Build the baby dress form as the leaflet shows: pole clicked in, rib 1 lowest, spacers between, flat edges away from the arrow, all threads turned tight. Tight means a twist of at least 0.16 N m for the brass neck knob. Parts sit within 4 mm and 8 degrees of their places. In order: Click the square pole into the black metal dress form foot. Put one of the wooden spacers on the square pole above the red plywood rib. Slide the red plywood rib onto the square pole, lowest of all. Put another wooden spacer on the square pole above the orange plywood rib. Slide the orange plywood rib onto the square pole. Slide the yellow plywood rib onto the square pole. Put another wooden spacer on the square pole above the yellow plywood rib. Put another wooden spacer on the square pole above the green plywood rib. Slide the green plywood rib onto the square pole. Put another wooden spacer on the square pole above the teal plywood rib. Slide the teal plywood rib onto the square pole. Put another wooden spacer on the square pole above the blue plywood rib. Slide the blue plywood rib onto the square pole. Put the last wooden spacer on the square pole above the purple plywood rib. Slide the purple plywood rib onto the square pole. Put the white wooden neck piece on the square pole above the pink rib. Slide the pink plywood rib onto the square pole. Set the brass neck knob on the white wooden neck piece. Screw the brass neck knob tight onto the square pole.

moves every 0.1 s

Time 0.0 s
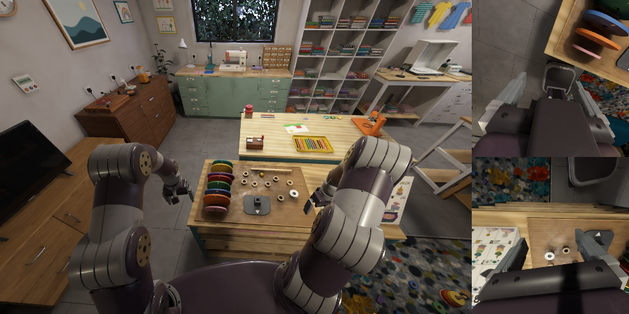C543 R597671343500600501401500483094e574557309 L438669350500600501599500517094e445559305

R499499499 L499499499500500500460
L499501501503501500460
L498503504508502501460
L495504508514504503476
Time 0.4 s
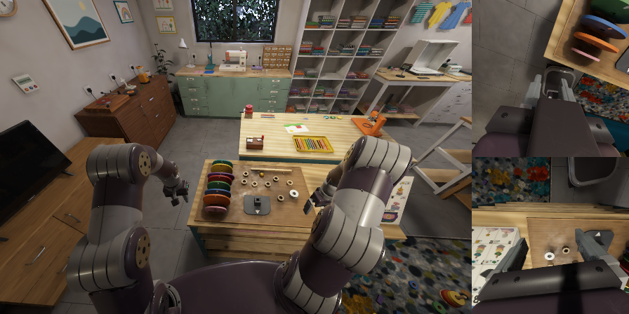C543 R597671343500600500401500483094e574557309 L437670351499600508599500515029e445559304

L493504512520506505500
L493504513521507505500
L493501511518506505500
L493500510516505505500
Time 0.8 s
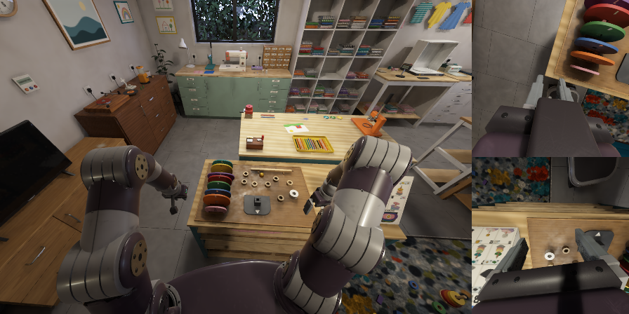C543 R597671343500600500401500483094e574557309 L434672356493595532600505508030e445559302

R500499499 L493500510516505505500
L492499511517507506500
L491499512518508506500
L490499514519512505500
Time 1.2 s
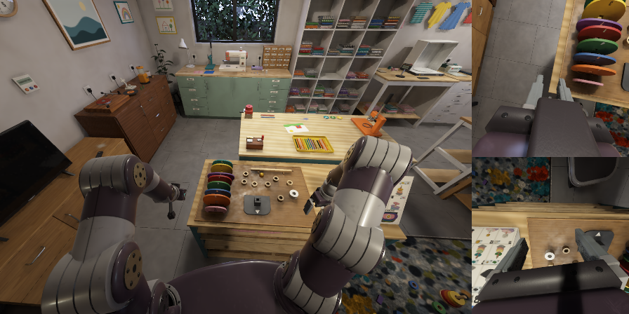C543 R597671343500600501401500483094e574557309 L431672362490582557599513498030e444562299

L489498517520515503500
L489496518518518501500
L490495517515521498500
L490493514510524496500
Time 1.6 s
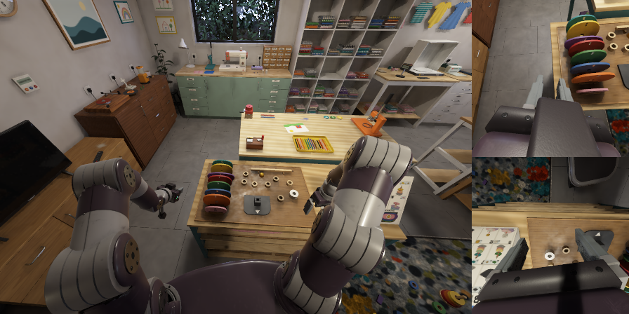C543 R597671343500600500401500483094e575557309 L427670370508567574595517475030e434568301

L488492512507525496500
L485491509504525497500
L483491507502526498500
L481491506500526499500
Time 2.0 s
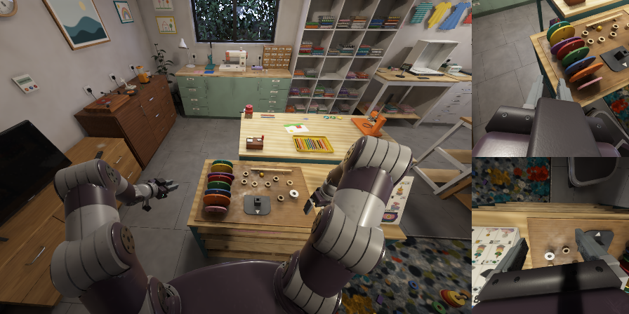C543 R597671343500600501401500483094e575557309 L421667374537562569580515442030e421572303

L481491506497526500500
L482491506494525501500
L483491506493525503500
L484492506492524505500
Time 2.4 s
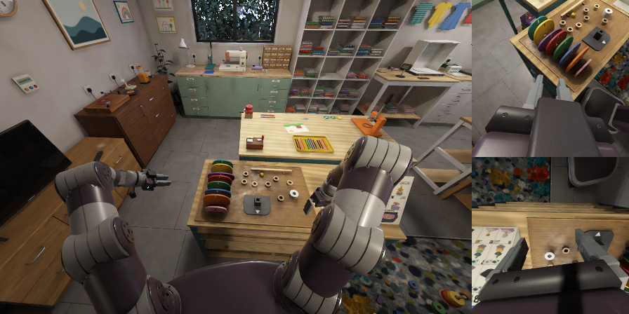C543 R597671343500600501401500483094e575557309 L414663376557568546554511417030e412578307

L485492506491523507500
L485491505491522509500
L484490503491521510500
L487491499492516510500
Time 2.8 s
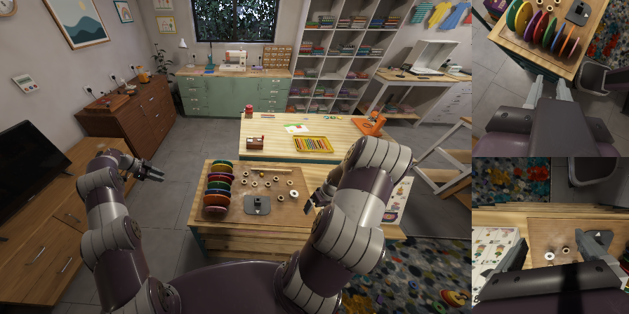C543 R597671342500600501401500483094e575557309 L407660378557580517525502403030e410590313

L491493497495511508500
L495495498498506505500
hold
L501500499500501500500
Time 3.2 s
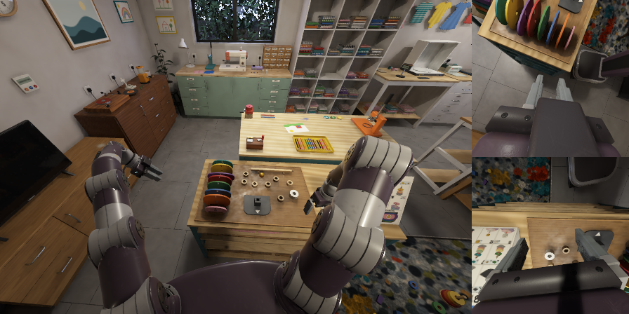C543 R597671342500600501401500483094e575557309 L405658377553584510518500402030e411595316

L501500499
hold
hold
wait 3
L501498498
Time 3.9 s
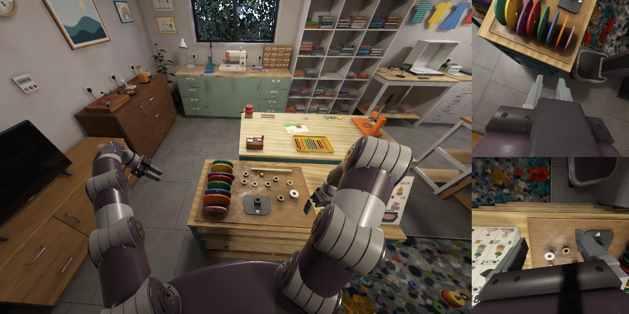C543 R597671342500600500401500483094e575557309 L405658377554584509517500401030e411596316

hold
hold
hold
B500498503
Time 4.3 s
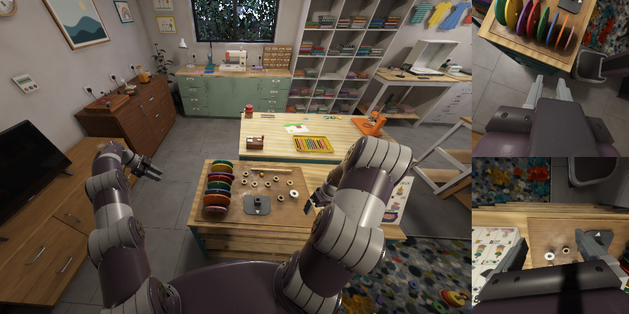C543 R597671342500600500401500483094e575557309 L405658377554584509517500401030e411595316

B501491515
B502480532
B504470548
B505463560
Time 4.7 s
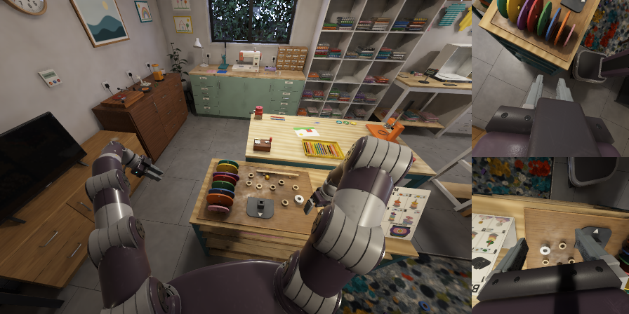C543 R598671343501600501401501483094e575557307 L405658377554584509517500401030e412596318

B506459567
B505459568
B505462562
B504469551
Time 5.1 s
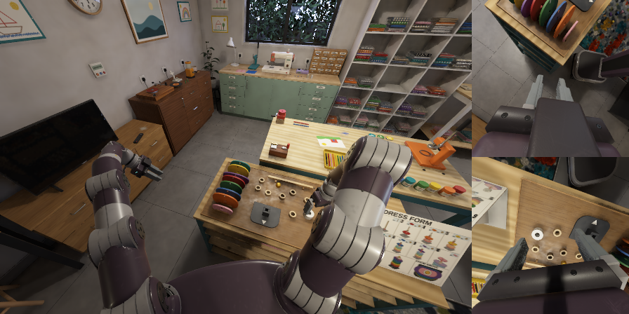C543 R597671343500600500401500483094e574557307 L405658377553584509517500401030e410596317

B503479535
B501489519
B498491513
B495484522
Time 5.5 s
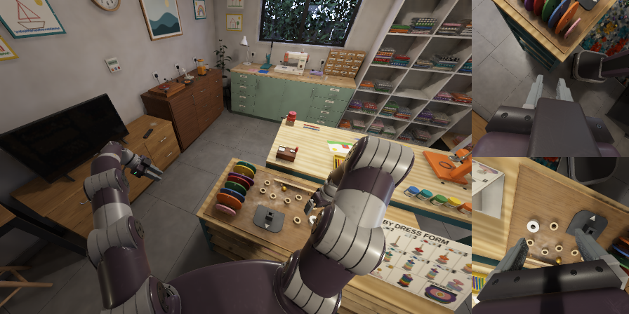C544 R599670341501600500401501483094e579557305 L407659376554583509517500401030e415594314

B493473540
L511495494 B492464554
B492458564
L511496491 B493457566
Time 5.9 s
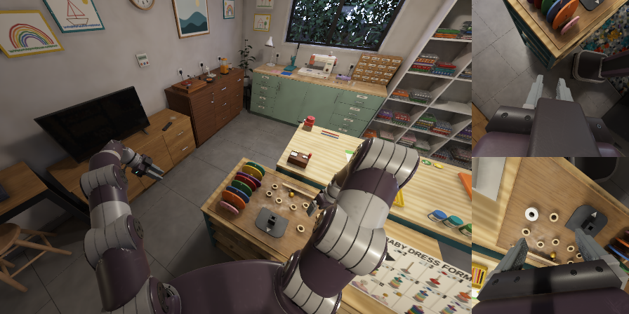C544 R602671339500600501401500483094e580557303 L409658375553584509517500401030e416589314

L505500492 B493460563
B494467553
L500503496499500499500 B496477538
B498488521
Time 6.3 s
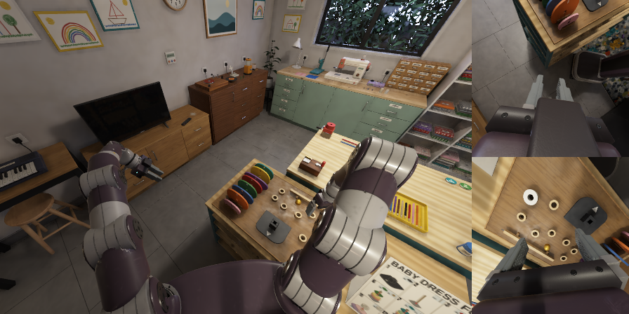C544 R600671339501600500401501483094e580557304 L408658374554584509517499401030e416589312

hold
hold
hold
hold
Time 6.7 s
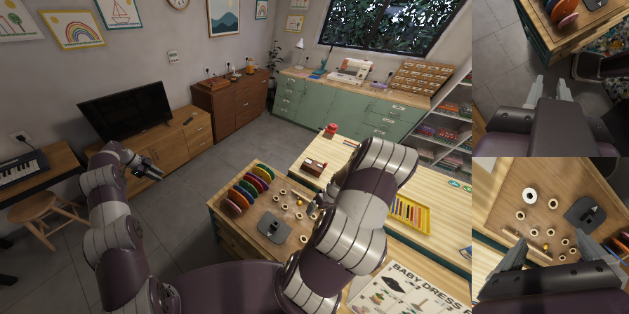C544 R601671339501600500401501483094e581557304 L409658374554584509517499401030e418589311

hold
hold
hold
hold
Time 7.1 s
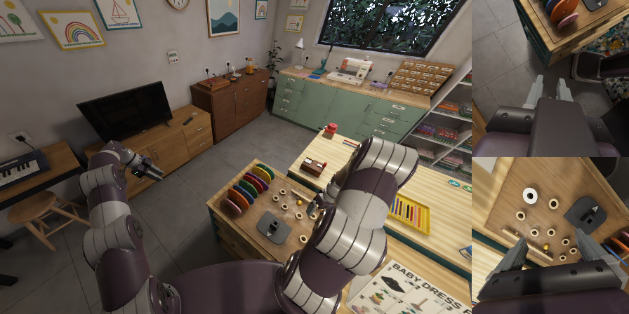C544 R601671339501600500401501483094e581557304 L409658374554584509517499401030e417589311

R501502499
R502506499e493505506 L505504495e495527505
R502512499e493511505 L505510496e495533505
R502518498e494517506 L504517496e494540505
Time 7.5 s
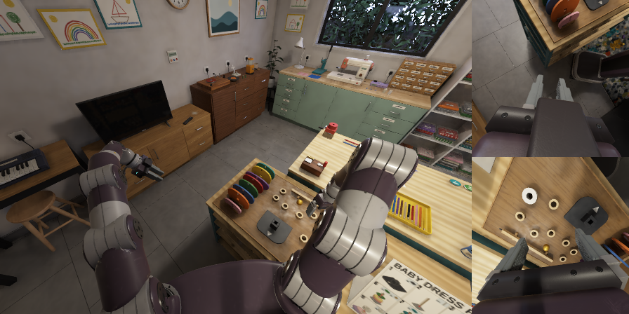C544 R601671339501600501401501483094e581557304 L409658374554584509517499401030e417588311

R501523499e495520508 L503523496e494544505
R501524499e495521508 L503523495e494545505
R502523499e494521507 L504522495e495544505
R502522498e494521506 L504520495e495544505
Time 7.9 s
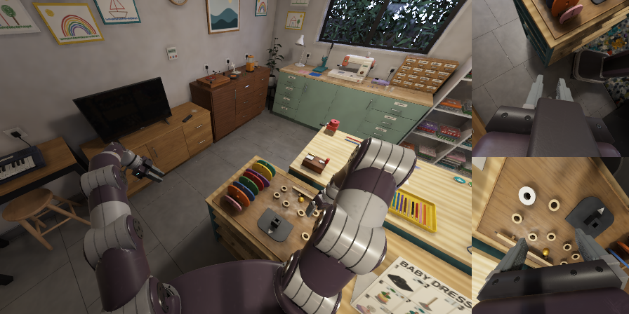C544 R601673339501600500401501483094e582557305 L409660374554584509517499401030e417589311

R501522498e493522505 L504521496e495545505
R501520499e493520505 L504519496e495543505
R501521499e494520506 L504520496e495543505
R502521499e494520506 L503519496e495543504
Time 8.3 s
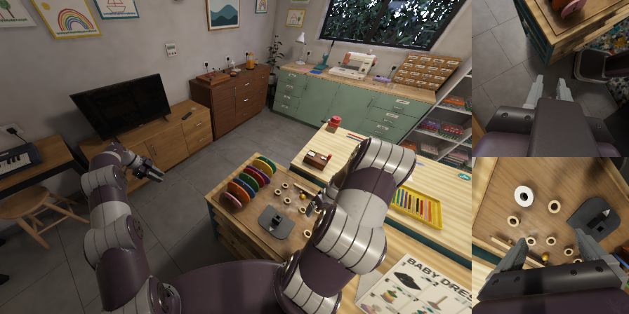C544 R601673339501600500401501483094e581557305 L409660374554584509517499401030e417589312

R502521499e494521505 L503519496e495543504
R502521499e493520505 L503520496e495543504
R501519499e493519505 L504518496e495541504
R501519499e494519505 L504519496e495541504
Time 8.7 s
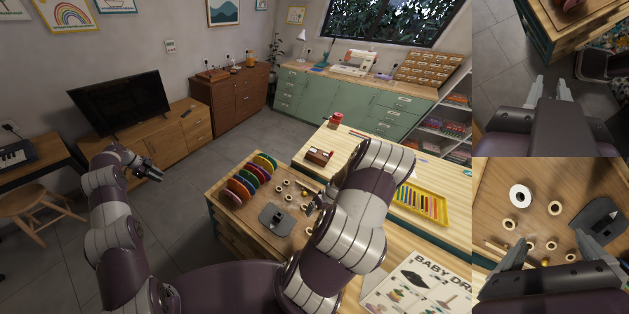C544 R601673339501600501401501483094e581557305 L409660374554584509517499401030e417589312

R501519499e493519505 L504518496e495541504
R502520499e494519505 L503519496e495541504
R502519499e494518505 L503517496e495540504
R501515499e493516504 L503514496e495538504
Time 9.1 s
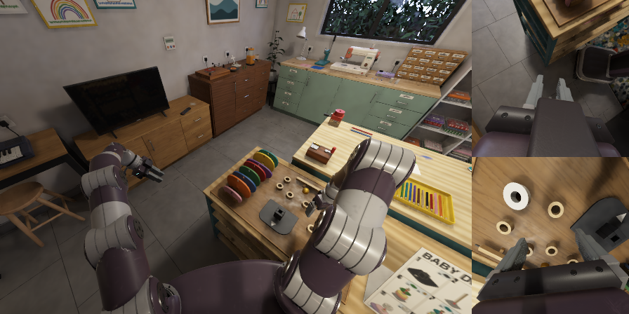C544 R601673339501600500401501483094e581558305 L409660374554584509517499401030e416589312

R501509499e492511502 L503507496e496533503
Le495528503
hold
L504500496
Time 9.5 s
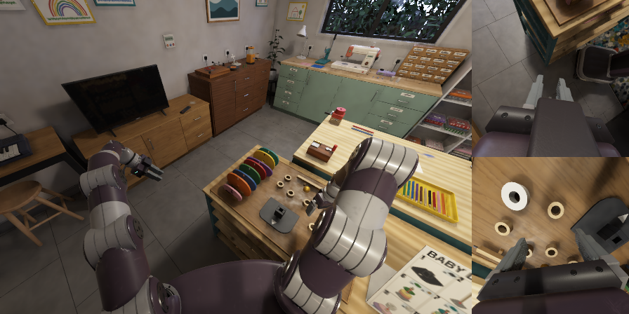C544 R601670339501600501401501483094e580557304 L409658374554584509517499401030e417589312

L504501496
hold
R501503502502500499460
R502505507506500496460
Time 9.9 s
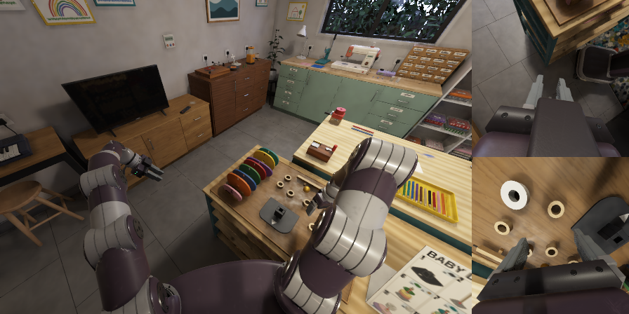C544 R601671340502600502401502483074e580557304 L409658374554584509517499401030e417589312

R502508514512500492460
R505509519516501488486
R507506521518501487500
R506503520517500490500
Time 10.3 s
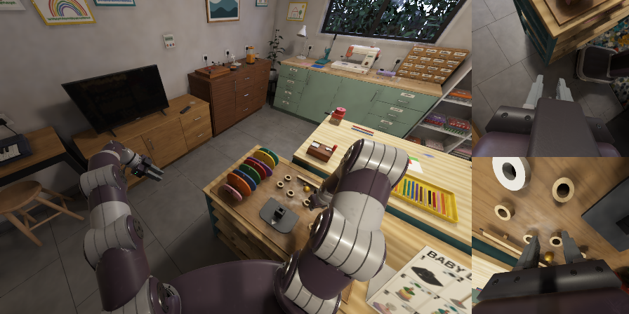C544 R602674348518595524403522487045e577558305 L409658374554584509517499401030e417589311

R504503518516499493500
R505503518516498493500
R506502522519497493500
R507502526522495494500e483537478 Le495522505
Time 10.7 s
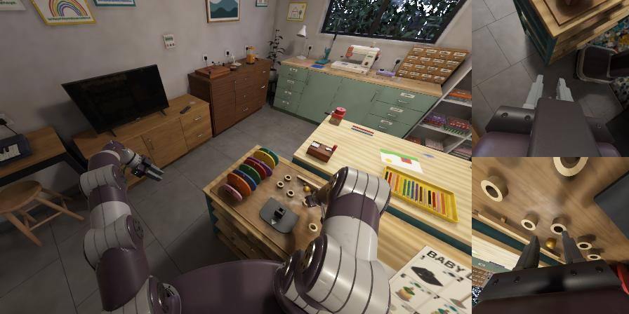C544 R602675358525584547406533491045e570569295 L409658374554584509517499401030e417589312

R506504530523491498500
R508503532521487503500
R510501531518484507500
R511500527515482509500
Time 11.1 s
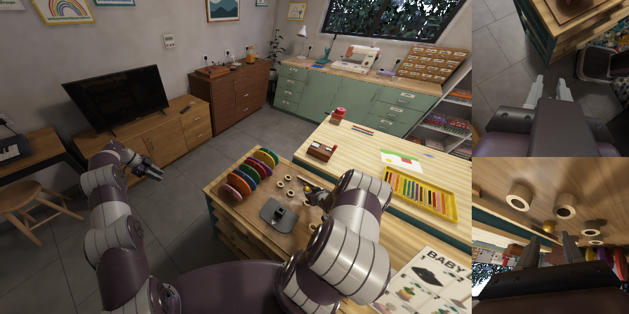C544 R604676371509569571407531482045e578576299 L409658374554584509517499401030e417589311

R513499523510479510500
R515499521505477511500
R517499520500477510500
R518501519496478508500
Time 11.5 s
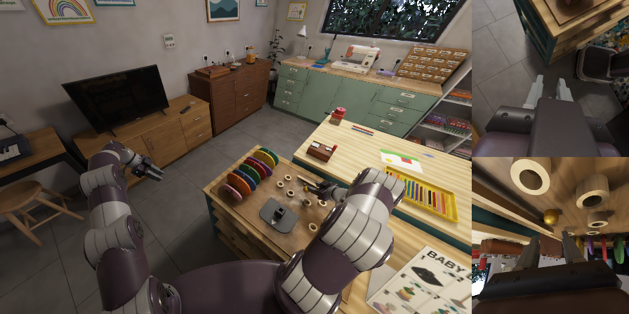C544 R609675380476565572413519454045e595582306 L409658374554584509517499401030e416589312

R518501520492478506500
R518501521488479504500
R517501520484481500500
R516501517484485496500
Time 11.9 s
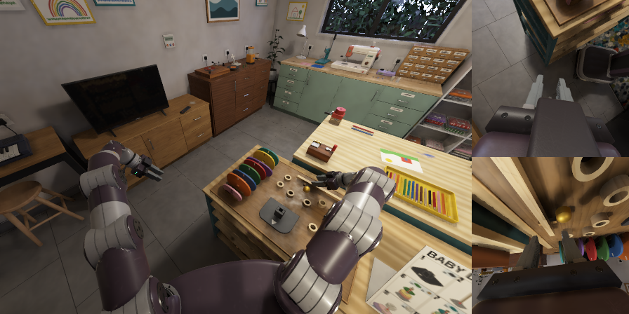C544 R616675389456576547431505428045e603593316 L409658374554584509517499401030e416589311

R514501512487490495500
R509501506491494496500
R505501502
hold
